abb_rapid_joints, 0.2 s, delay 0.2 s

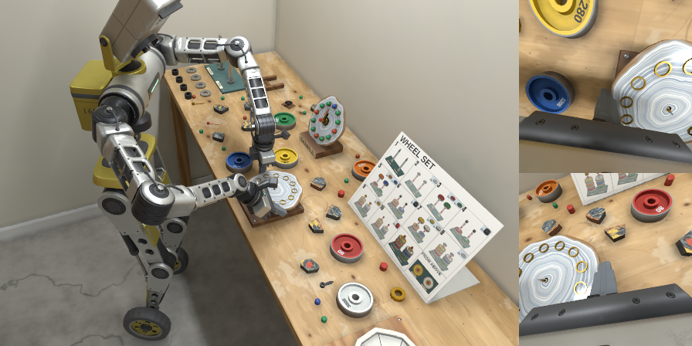R joints 79 55 -107 107 -151 37 67, 535 -199 60, 68 23 -70, 33 -94 1, 0. L joints 96 1 -119 75 -75 68 93, 454 -11 57, -2 7 -100, 40 -91 -7, 0. Torso joints 470. Base. Camera 541 -1175 1088, -6 74 -66, 99 10 2
T_ROB_R: MoveAbsJ [78.9,55.2,-107.2,107.4,-151.0,37.2,66.8], vmax, fine, tool0;
T_ROB_R: g_MoveTo 0.0;
T_ROB_L: MoveAbsJ [96.4,1.1,-119.3,75.2,-75.4,68.1,92.7], vmax, fine, tool0;
T_ROB_L: g_MoveTo 0.0;
Set_torso [469.5];
Set_base [0.0,0.0,0.0];

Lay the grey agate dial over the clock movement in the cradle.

T_ROB_R: MoveAbsJ [78.5,54.7,-107.3,108.9,-150.4,35.3,66.1], vmax, fine, tool0;
T_ROB_R: g_MoveTo 0.8;
T_ROB_L: MoveAbsJ [96.4,0.7,-118.7,75.3,-76.0,66.3,92.7], vmax, fine, tool0;
Set_base [0.2,0.1,0.0];
